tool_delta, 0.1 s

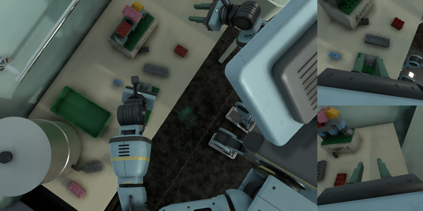R 127 933 439, -74 58 33, 40 0 92, 41. L -62 955 161, 15 81 56, 97 1 -26, 30. Base. Camera 1014, -1 100 9, 100 1 0

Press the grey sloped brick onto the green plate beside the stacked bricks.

R500500500 L494504511496500506470
